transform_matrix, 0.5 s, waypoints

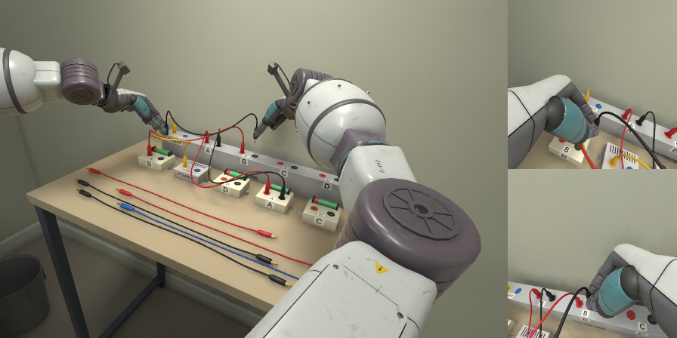R 1034 -34 169, -7 60 -80, 100 -1 -9, 0, tips 18 47 153, 25 71 156, 9 56 79. L 924 243 143, 35 -58 -73, -83 -56 5, 0, tips 21 -53 153, 24 -77 155, 9 -56 79. Base. Camera 260 -314 483, 82 30 -48, 40 -91 11
right matrix: 0.064 0.996 -0.069 1.034 0.798 -0.009 0.603 -0.034 0.599 -0.093 -0.795 0.169; gripper: 0.000; thumb: 0.018 0.047 0.153; index: 0.025 0.071 0.156; middle: 0.009 0.056 0.079
left matrix: 0.437 -0.828 0.353 0.924 -0.588 -0.559 -0.584 0.243 0.681 0.047 -0.731 0.143; gripper: 0.000; thumb: 0.021 -0.053 0.153; index: 0.024 -0.077 0.155; middle: 0.009 -0.056 0.079
base: 0.000 0.000 0.000

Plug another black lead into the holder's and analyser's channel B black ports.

right matrix: 0.057 0.996 -0.074 1.046 0.798 -0.001 0.602 -0.035 0.599 -0.093 -0.795 0.130; thumb: 0.022 0.056 0.150; index: 0.026 0.062 0.153; middle: 0.009 0.056 0.078
left matrix: 0.489 -0.766 0.418 0.915 -0.530 -0.641 -0.555 0.261 0.693 0.050 -0.720 0.084; thumb: 0.023 -0.071 0.146; index: 0.026 -0.058 0.149; middle: 0.009 -0.056 0.078
